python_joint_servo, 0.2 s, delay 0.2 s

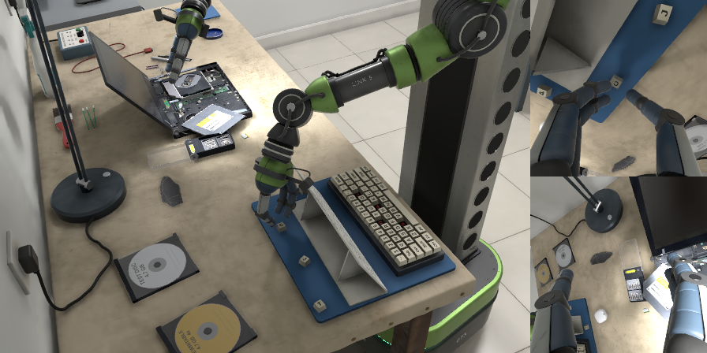R joints 39 -5 99 64 -83 68, 508 -365 222, 56 7 -83, -39 -86 -33, 126, tips 0 -75 146, 12 74 147, -12 74 147. L joints -30 9 64 -39 -49 -114, 509 36 51, 1 0 -100, 96 28 1, 20, tips 0 19 146, 12 -18 147, -12 -18 147. Torso joints 773. Base. Camera 943 698 824, -41 -65 -64, -81 58 -7
right.servo_j([0.675, -0.083, 1.721, 1.125, -1.444, 1.180])
right.gripper.move(0.126)
right.move_thumb(0.000, -0.075, 0.146)
right.move_index(0.012, 0.074, 0.147)
right.move_middle(-0.012, 0.074, 0.147)
left.servo_j([-0.521, 0.159, 1.110, -0.674, -0.853, -1.990])
left.gripper.move(0.020)
left.move_thumb(0.000, 0.019, 0.146)
left.move_index(0.012, -0.018, 0.147)
left.move_middle(-0.012, -0.018, 0.147)
torso.move(0.773)
base.move(0.000, 0.000, 0.000)

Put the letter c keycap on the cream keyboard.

left.servo_j([-0.522, 0.162, 1.092, -0.670, -0.850, -1.991])
left.gripper.move(0.021)
left.move_index(0.012, -0.019, 0.147)
